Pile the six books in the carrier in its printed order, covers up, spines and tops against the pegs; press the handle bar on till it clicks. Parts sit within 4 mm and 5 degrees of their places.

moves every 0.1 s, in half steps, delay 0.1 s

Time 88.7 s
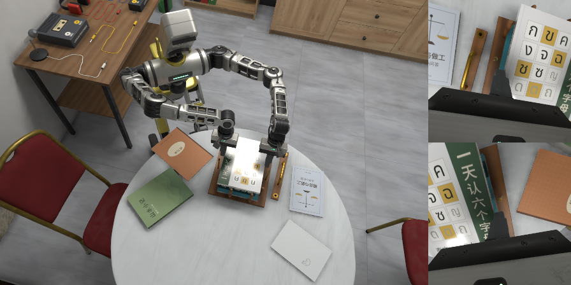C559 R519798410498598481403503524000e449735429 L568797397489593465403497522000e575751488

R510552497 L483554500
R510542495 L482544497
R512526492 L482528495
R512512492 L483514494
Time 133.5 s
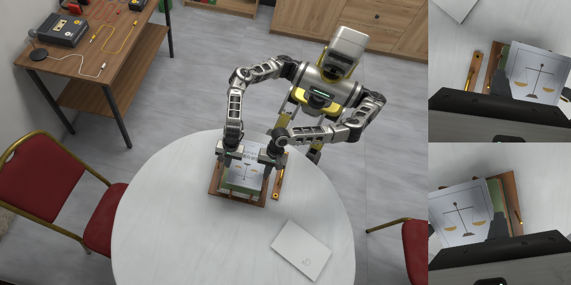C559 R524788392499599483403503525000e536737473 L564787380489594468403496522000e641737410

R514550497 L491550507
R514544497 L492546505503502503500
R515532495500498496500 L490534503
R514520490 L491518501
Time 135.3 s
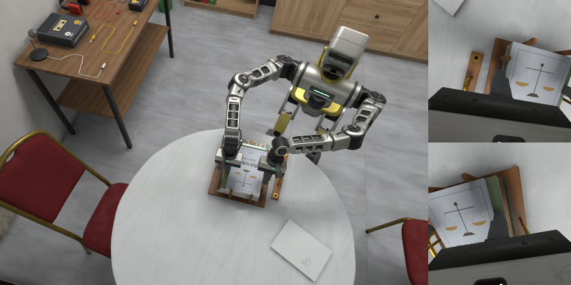C559 R524800390500599483403505524000e535744471 L566799378487594469403495523000e644742405

R496496500
R490492503 L501500498
R492476505 L501496496
R498454506497502501500 L505490491
R506426513490504505500 L517484472496504500500
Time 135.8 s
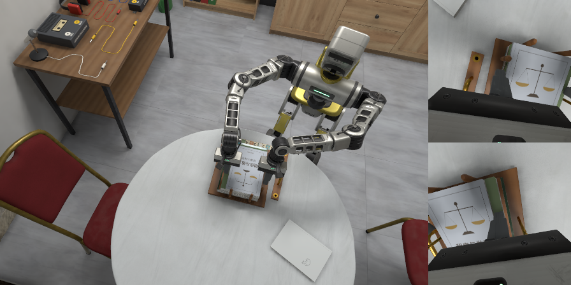C559 R523797391501599483403505524000e535743471 L566799378487594469403495523000e644742405

R512408524482506508500 L530480449490506503500
R521410536473508513500e471444587 L544482423488510504500
R526422544468512516500 L554486403486512503500
R528440549464514516500 L560492394484514502500
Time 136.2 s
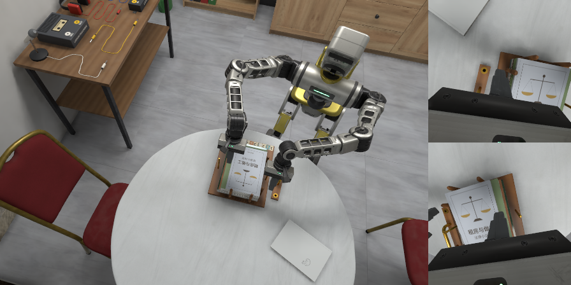C559 R526779396493595470404502528000e530733484 L572795367484592464404495528000e652740401

R529456552464512516500 L560496394483514504500
R529470552464512516500 L559504396483514504500
R530478550464512516500 L560508394483512504500
R530486550466512517500 L557514395483512504500
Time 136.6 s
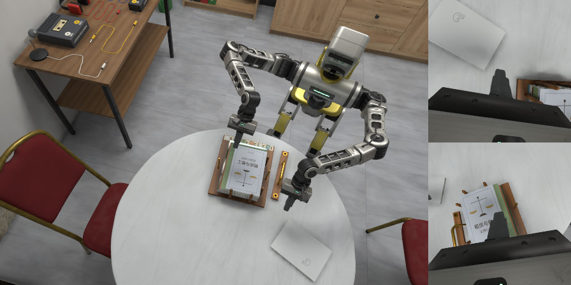C559 R532768407477581446407499538000e525729506 L585794344478587455408496539000e665742394

R530492550466512517500 L556520397483512504500
R527502547469512514500 L553530407486512503500
R524508539472510511500e494518532 L544536423489510502500
R514514525482506508500 L528538449491506501500
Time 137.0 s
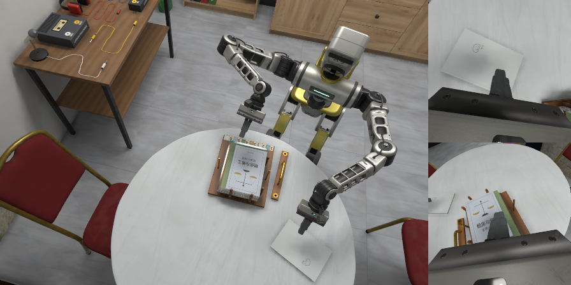C559 R538766418463561430411499546000e522733519 L598799322471580448412499548000e674748390

R508514514492504505500 L514534475495502502500
R502512505497502501500 L505520491
L501506498500500500500
hold
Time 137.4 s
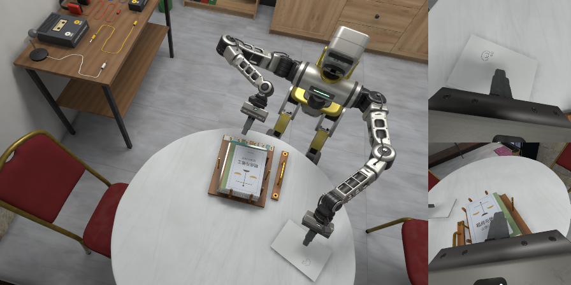C559 R540769422458553426413500549000e522735521 L602806315468578446413500550000e676753389

hold
hold
L500516500
L499534502
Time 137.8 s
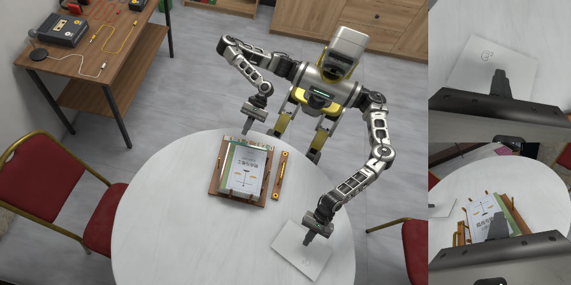C559 R540769422458553426413500549000e522735521 L602806315468578446414500550000e676753389

L499540502500502500500
L500534500
L500528500
L499518502
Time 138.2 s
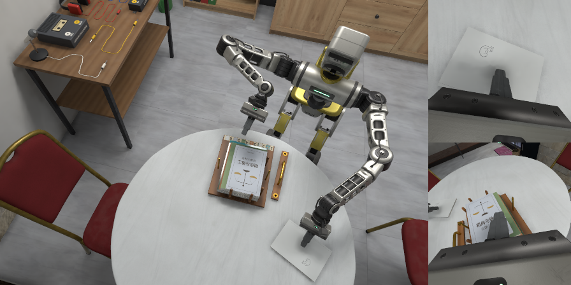C559 R540769422458553426413500549000e522735521 L602813315468578446414500551000e675757389

L506514513500500500500e511492498
L511516528
L517516545
L523516558
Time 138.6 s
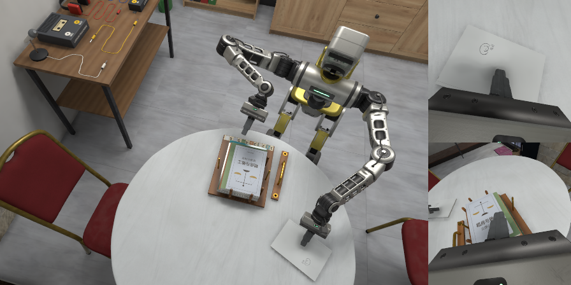C559 R540769422458553426413500549000e522735521 L603814317467576444414500551000e678755389

L526516561
L528516562
L527516564
L527516564
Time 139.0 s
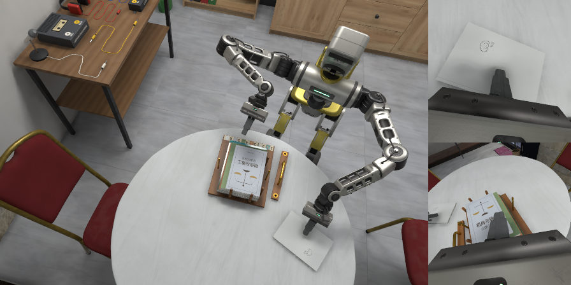C559 R540769422458553426413500549000e522735521 L607814329467576444414500551000e688751388

L527516564
L527516564e531490503
L527516564e528488504
L529516565
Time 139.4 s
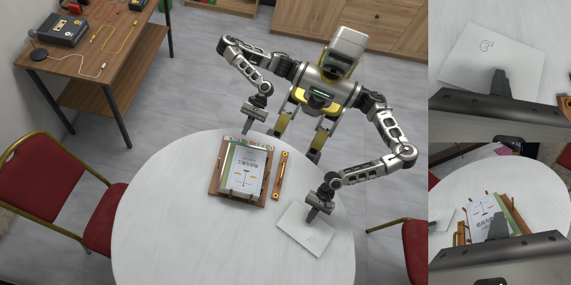C559 R540769422458553426413500549000e522735521 L612814342467576444414500551000e697748389

L529516565
L527516564
L527516564
L529516565
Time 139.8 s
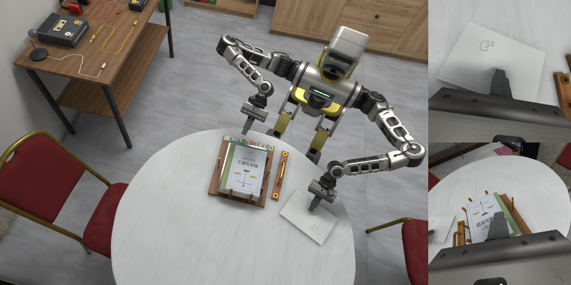C559 R540769422458553426413500549000e522735521 L617814354467576444414500551000e703748390

L527516564e516502504
L527516559e516496504
L524516550
R501498496500498500500 L517514539
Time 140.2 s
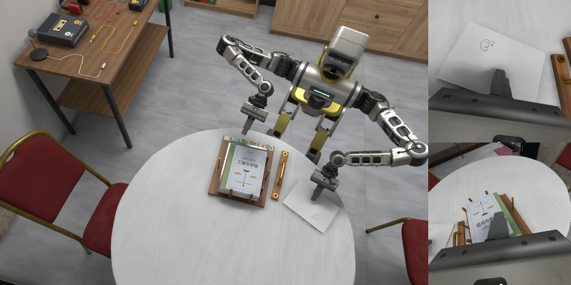C559 R540769422458553426413500549000e522735521 L622814367467576444414500551000e708747391

R513490483502492501500 L510502525
R527482469504484500500 L508490514505498498500
R541484454504474500500 L505476508506490500500
R549490444504468500500e509478460 L505468510508480501500
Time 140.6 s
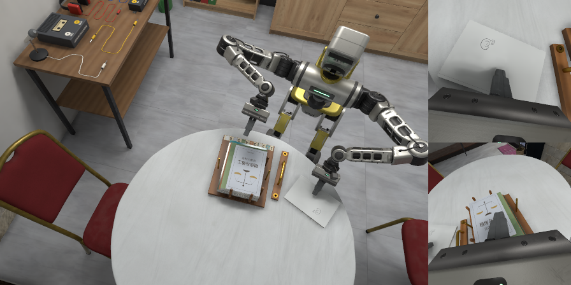C559 R543767418463554424410499543000e522733519 L625813372468577445414500550000e710747392

R553496439506466500500e511474453 L506474513512472502500
R556498438506466500500e513478449 L508484514512470502500
R555504440505466498500e513486449 L508490514512470502500
R553506441505466498500 L507492515514468503500
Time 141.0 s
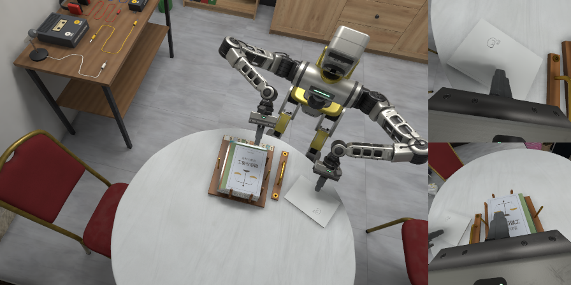C559 R555766405483558420402498520000e525728509 L626808375477581446406495533000e707744391

R554508442506466500500 L507494515514468503500
R554510442506466500500 L507498515512468502500
R554512442504466500500 L507500515512468502500e482494497
R554516442504466500500 L507498515511470504500e483490500
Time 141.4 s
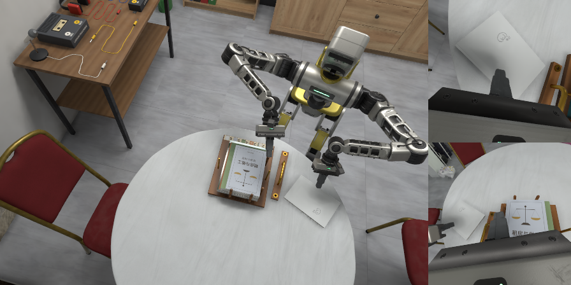C559 R567767392504562421400498494000e528727497 L628806378487586450401490509000e703743391

R554518443504466500500 L507498515511470504500
R554520443504466500500 L507500515512468502500
R553526445506466500500 L504500517514468503500
R553528445506466500500 L504500517514470503500
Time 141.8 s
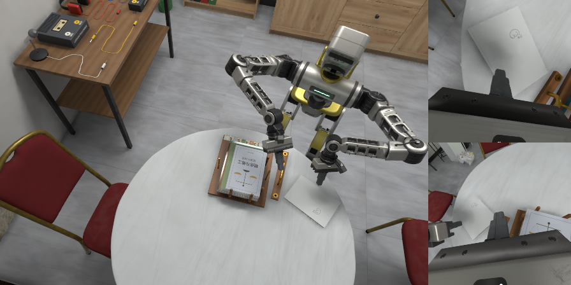C559 R579771379524565427405499469000e532731483 L629806382496590456402488484000e700741390

R553532445506466500500 L506502517512470502500
R551538445504466500500 L506502517511468504500
R551546445504466500500 L506502517511468504500
R551554445504468501500 L506504517512470502500
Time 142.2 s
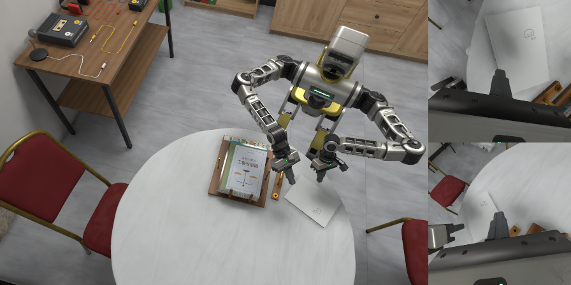C559 R591778367541568439416502445000e539742467 L630806385503593464409488460000e698742390

R547566449504470501500 L506504517514470503500
R541576456504472501500 L504506519514468503500
R530582466502478501500 L504508517512468502500
R520582476502486501500 L504508517511470504500e502498501
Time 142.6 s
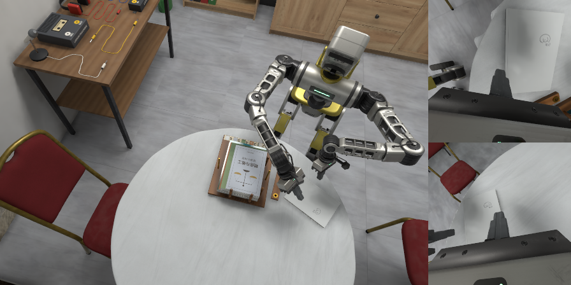C559 R602793356554570454432505427000e555756452 L631807389508596475422491438000e697743390

R508566486500494500500 L502510516509476504500e500502500
R502544494500498500500 L502512511507482503500
R497522497 L502510507504490500500
L502504501502496501500
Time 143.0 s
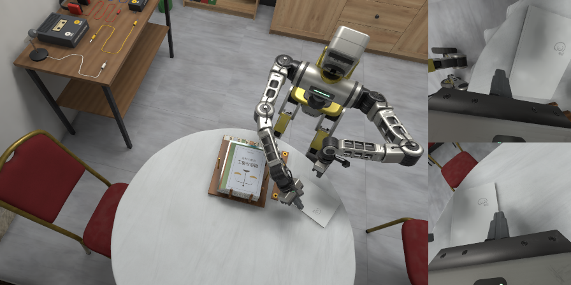C559 R605807353557571459437506423000e564765447 L632809393510598484435494424000e697744389

R500502500
hold
hold
hold
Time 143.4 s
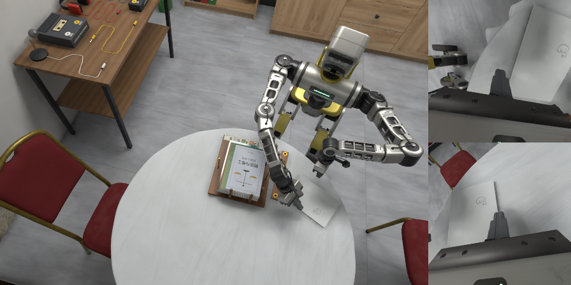C559 R604808353557571458437505423000e565765447 L632810393510598485437494423000e697745389

R496512494500502500500 L492512486501502498500
R494524489498504499500 L486526475501504498500
R497534490 L488534481
R499532497 L494534489
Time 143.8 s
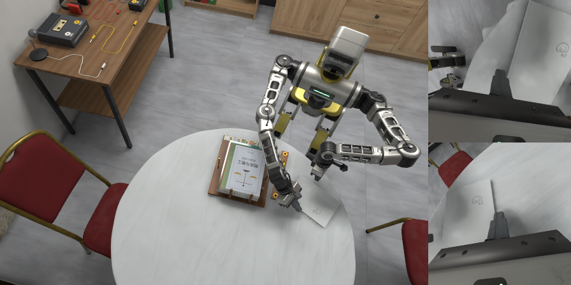C559 R604812351557570457436505424000e566767447 L630813390510598485435495424000e696746389

R505520504 L494520489
R508508507 L492508488
R511502511 L490502488
R512502509 L492502488
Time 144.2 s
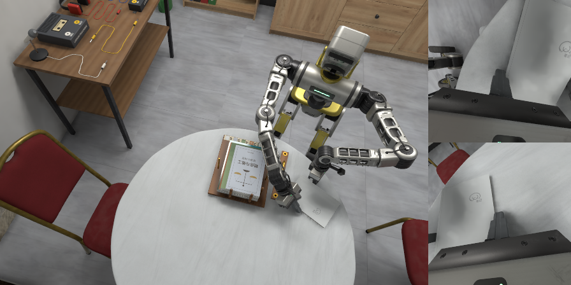C559 R605815352556570457435505424000e566769447 L629817387511598485435496424000e694749388

R512502509
hold
hold
L495500492497500503500
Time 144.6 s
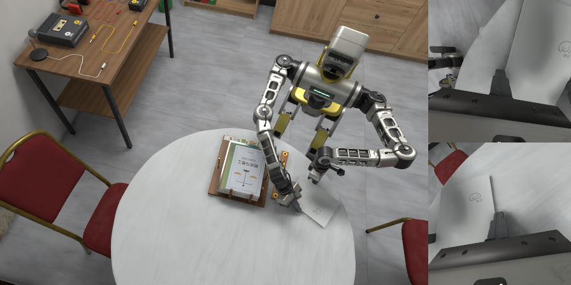C559 R605815353555570455434503425000e564769448 L629817387511598486435497424000e693749388

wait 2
R510486508 L493484491
R507466509503498499500 L492464493497502503500
R501440513503502499500 L487438495497504503500
R493426519503504497500 L484422498497506503500
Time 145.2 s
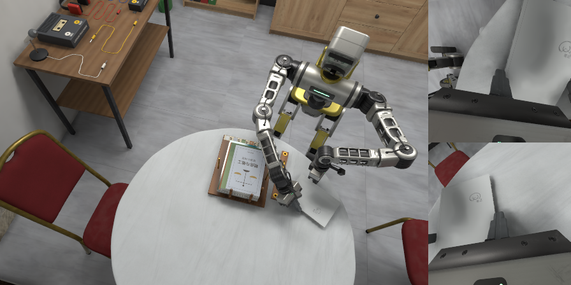C559 R604812353555570455434503425000e562767449 L628814387511598486434497425000e693747389

R477420526503508497500 L472414500497512503500
R463420535503514497500 L464416504497518503500e477456510
R451426544503518497500e435438546 L457424507495522502500
R444434547503522497500e436442555 L451430509497524503500
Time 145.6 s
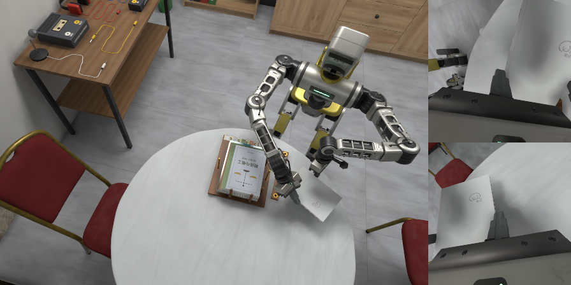C559 R597795356550570450427503432000e551757454 L624797389510598486428497431000e691740390

R438444551503524497500e438452562 L445440509497528503500
R434452554503526497500e445452567 L441448510497530503500
R432460555503528497500 L438456511497532503500
R431466557503530497500 L434462509496532505500
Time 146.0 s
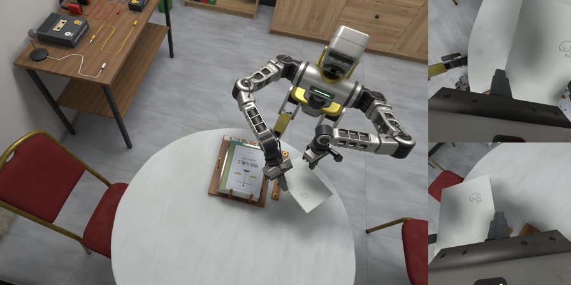C559 R581783366539570440415503448000e538745467 L614785392507598484415497447000e682734392

R428472560503530497500 L431468508498534506500
R428478560501530496500 L428474509498536506500
R430482561501532496500 L426480508497534503500
R432488562501532496500 L424486508499534504500
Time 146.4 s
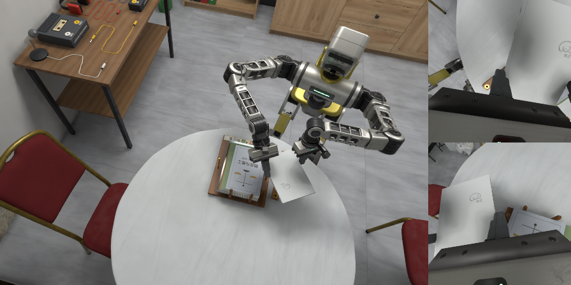C559 R562777377524570433405504471000e529738484 L601778394502598483405497470000e671732395

R432494560501532496500 L422492509498536506500
R434498556501532496500e485488563 L420496508498536506500
R436504557501532498500 L418502507498536506500
R438510556501532498500 L418508507498536506500
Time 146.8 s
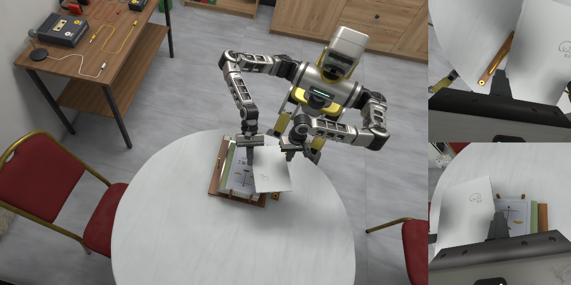C559 R544775390505570429400504497000e524735499 L586777396498599483400498495000e658732400

R444522551501530496500 L420520508500532506500
R453528544501526496500 L428528509500528506500
R474532529501516496500 L446530507500520506500
R492528514499506497500 L467528507499512504500
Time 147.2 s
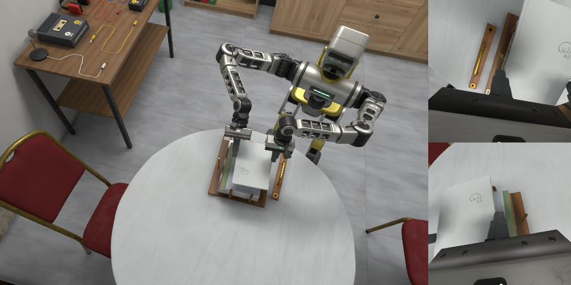C559 R529780401488570430402504521000e521737510 L571781397494599484402497519000e646737405

R505516504 L481516504
R511504500
L490498505500502506500
R514498497
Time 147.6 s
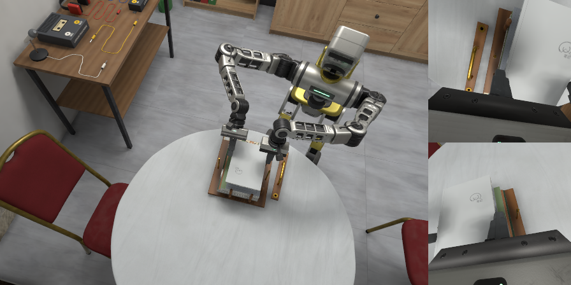C559 R526784403485570430403504525000e520739512 L568786397494598484403498524000e643739407

hold
hold
R517518496497496497500e501498496 L492516503498500506500
R517540496495496496500e498512495 L492536503496500505500
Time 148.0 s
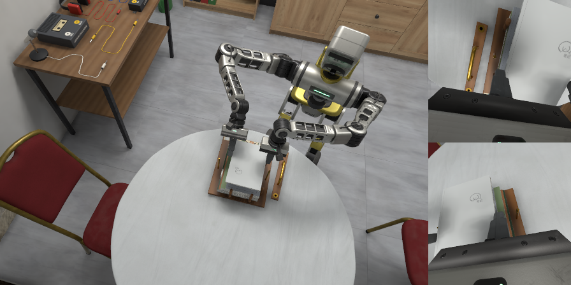C559 R526784403485570430403504525000e520739512 L568786397493598484403497524000e644739407

R515550495e496518494 L492548503497500503500
R515548495 L490548503
R514534490 L492534499
R516520487 L493518497
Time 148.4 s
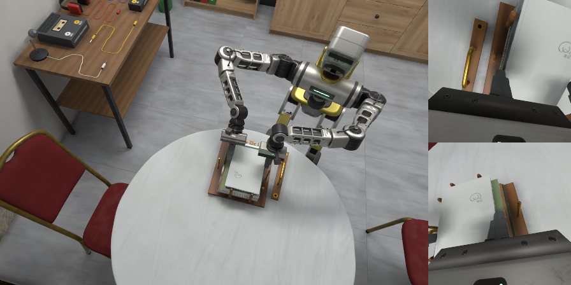C559 R526795403485569429403505525000e520742511 L568797397494598482403498524000e644743405

R514508490 L492506499
R513504494 L491504501
R508502497 L493502502
R503500499 L497504501
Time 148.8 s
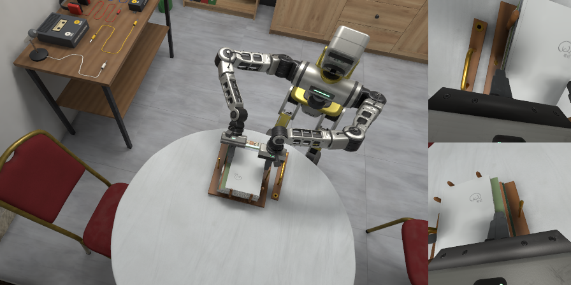C559 R527797402485569429403505525000e520743509 L568798396493598481403498524000e644745404

R503498499499498497500 L503502499
L510498497
R503496499
R503496499 L504498500
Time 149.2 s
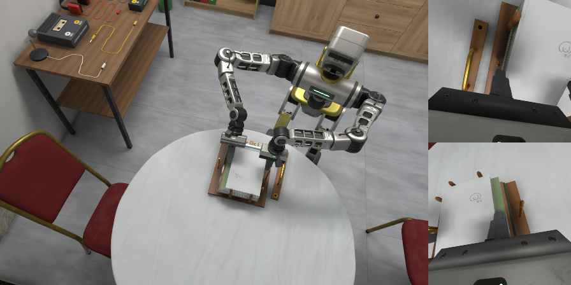C559 R527797402487569429403506524000e520743510 L570798395492598482403497524000e646745403

hold
hold
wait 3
R496498500
R490494503 L500496500
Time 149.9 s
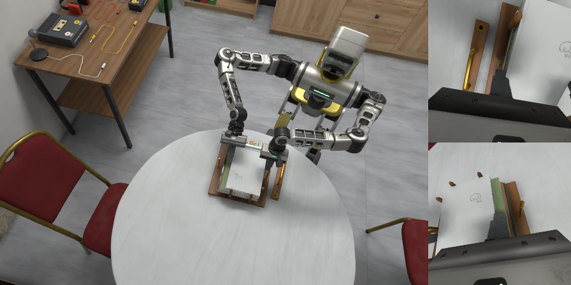C559 R527796401487569429403506524000e520743510 L570798395492598482403496524000e647744403

R492480503 L501478498
R499470502500500500510 L505458498499500502500
R515470499504500500506 L522436493495502502500
R529478496507500498500e509472482 L540422485490504505500
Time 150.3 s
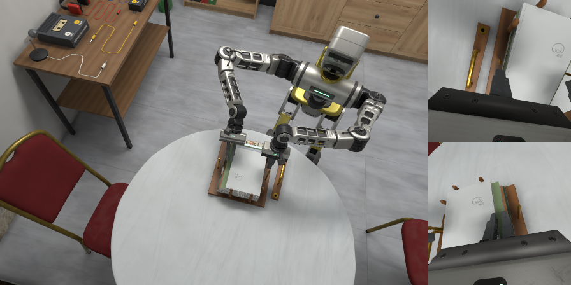C559 R526792402487569429403506524010e520742511 L571792395491598481403496524000e647742403

R548484493511502498500e512468468 L564424473483504506500
R561488491516502498512 L584436466478506507500
R570492490519502496500 L596450462476508508500
R573494489519502496510 L600460461476508508500
